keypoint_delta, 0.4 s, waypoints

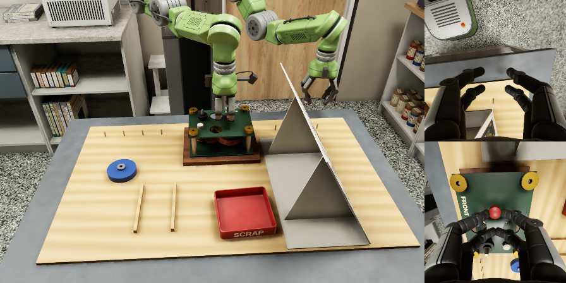R 26 575 862, 0 100 1, 4 1 -100, 15, tips 18 -15 145, 18 16 146, -18 5 142, -18 -5 142. L 354 629 1046, 0 100 1, 99 0 -11, 38, tips 18 27 147, 18 -27 147, -18 -27 147, -18 27 147. Base. Camera 698, -1 61 79, 100 2 0

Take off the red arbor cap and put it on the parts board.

R500496500500500485499500514t500515494i500475488m500488494r500513494 L500500500504500500495500501t500500500i500500500m500500500r500500500 B500500500
